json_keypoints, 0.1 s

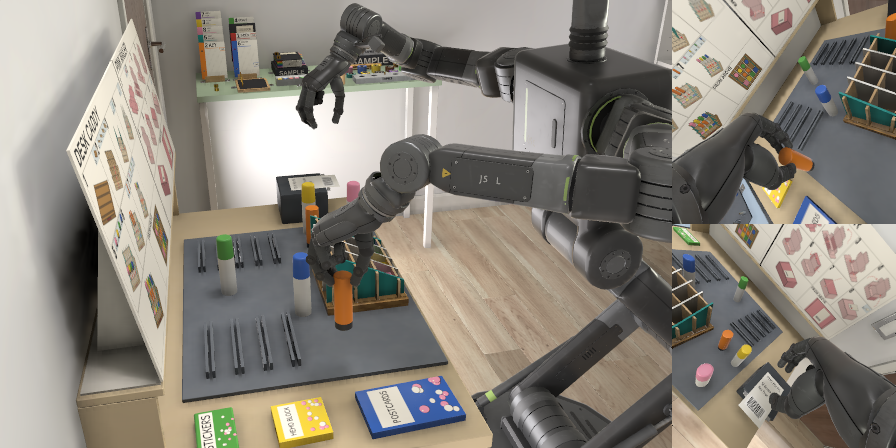R 452 -303 239, -1 0 -100, 96 26 -1, 40, tips 15 19 124, 24 74 126, 6 74 125, -10 40 66, -22 39 60. L 526 259 171, 0 0 -100, -87 49 0, 20, tips 15 -28 124, 24 -63 125, 5 -63 125, -10 -43 56, -22 -41 51. Base. Camera 693 1106 676, -17 -88 -44, -98 19 -2
{"right": {"points": [453.2, -303.1, 359.2, 423.4, -311.1, 239.4, 481.5, -295.3, 239.0], "thumb": [15.2, 19.1, 124.1], "index": [23.9, 74.4, 125.5], "middle": [6.4, 74.2, 125.0], "ring": [-9.9, 40.2, 65.7], "little": [-21.6, 39.2, 59.6]}, "left": {"points": [526.1, 258.7, 291.0, 509.1, 268.9, 171.0, 543.6, 249.3, 170.9], "thumb": [14.7, -28.3, 124.2], "index": [24.4, -62.8, 125.2], "middle": [5.4, -63.3, 125.3], "ring": [-10.1, -42.9, 55.8], "little": [-21.9, -41.5, 51.2]}, "base": [0.0, 0.0, 0.000]}

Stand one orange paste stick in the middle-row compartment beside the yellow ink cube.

{"right": {"points": [453.4, -303.0, 360.4, 423.4, -310.9, 240.5, 482.1, -294.9, 240.3], "thumb": [15.4, 18.8, 124.5], "index": [23.8, 74.0, 125.5], "middle": [6.5, 74.2, 125.0], "ring": [-9.9, 40.3, 65.3], "little": [-20.8, 38.7, 59.6]}, "left": {"points": [525.3, 254.1, 315.7, 514.6, 260.7, 195.7, 536.3, 248.4, 195.7], "thumb": [16.9, -50.9, 117.0], "index": [21.8, -52.3, 122.2], "middle": [5.3, -52.6, 121.1], "ring": [-10.2, -43.5, 55.6], "little": [-21.5, -41.6, 51.0]}, "base": [0.0, -0.1, 0.000]}
